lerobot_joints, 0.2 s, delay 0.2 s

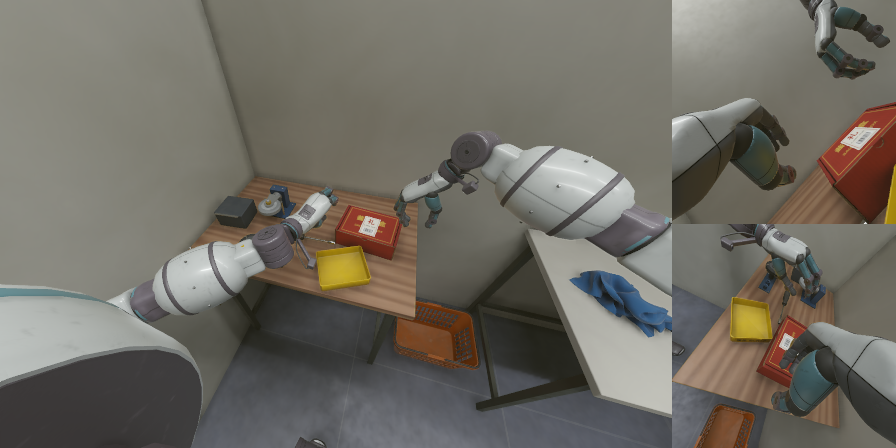R joints 86 33 -76 93 88 -73 -31, 682 -20 190, 0 -21 -98, 5 98 -21, 44, tips 21 26 153, 30 90 155, 6 91 154. L joints 13 52 -23 128 -25 -38 57, 640 264 179, 76 6 -65, -64 26 -72, 38, tips 21 -29 153, 30 -87 155, 6 -87 155. Torso joints 541. Base. Head 22 46. Camera 138 30 681, 65 26 -72, 37 -93 0
{"right_j1.pos": 86.2, "right_j2.pos": 32.7, "right_j3.pos": -76.1, "right_j4.pos": 92.5, "right_j5.pos": 88.2, "right_j6.pos": -73.5, "right_j7.pos": -31.1, "right_grip.pos": 37, "right_thumb_x.pos": 21.0, "right_thumb_y.pos": 25.9, "right_thumb_z.pos": 152.8, "right_index_x.pos": 29.9, "right_index_y.pos": 90.4, "right_index_z.pos": 154.6, "right_middle_x.pos": 5.9, "right_middle_y.pos": 90.6, "right_middle_z.pos": 154.3, "left_j1.pos": 12.8, "left_j2.pos": 52.1, "left_j3.pos": -22.7, "left_j4.pos": 127.9, "left_j5.pos": -24.8, "left_j6.pos": -38.4, "left_j7.pos": 57.3, "left_grip.pos": 32, "left_thumb_x.pos": 21.3, "left_thumb_y.pos": -28.6, "left_thumb_z.pos": 153.5, "left_index_x.pos": 30.1, "left_index_y.pos": -87.4, "left_index_z.pos": 154.8, "left_middle_x.pos": 5.9, "left_middle_y.pos": -87.3, "left_middle_z.pos": 154.5, "t1.pos": 541.5, "forward.pos": 0.0, "left.pos": 0.0, "turn_left.pos": 0.0, "pan.pos": 21.9, "tilt.pos": 45.8}

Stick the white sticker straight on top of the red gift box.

{"done": true}
